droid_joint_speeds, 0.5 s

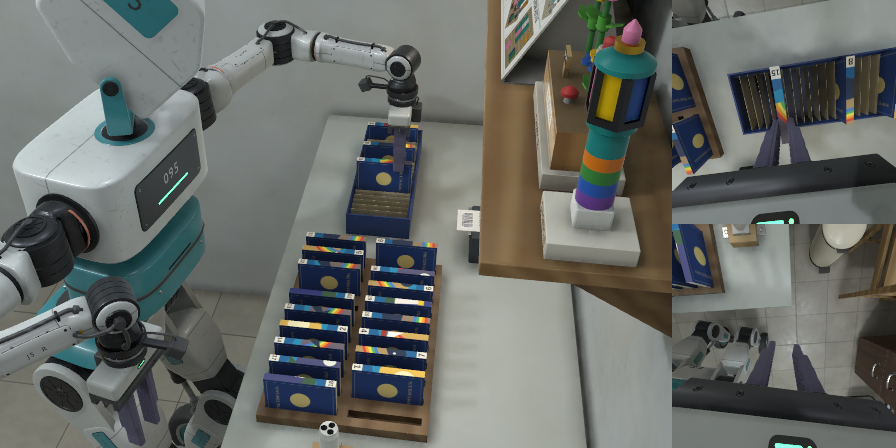R joints 94 93 -80 139 100 -99 47, 270 -350 181, 0 0 -100, 0 -100 0, 32. L joints 97 84 -96 89 91 -91 -163, 402 541 135, 0 0 -100, -21 98 0, 14. Torso joints 320. Base. Camera 841 -971 1191, -29 73 -62, 93 36 -1

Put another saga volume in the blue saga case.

[0.00, 0.00, 0.00, 0.00, 0.00, 0.00, 0.00, 0.75, -0.15, 0.00, -0.06, 0.01, -0.01, 0.21, 0.00, 1.00, 0.000, 0.000, 0.000, 0.000]
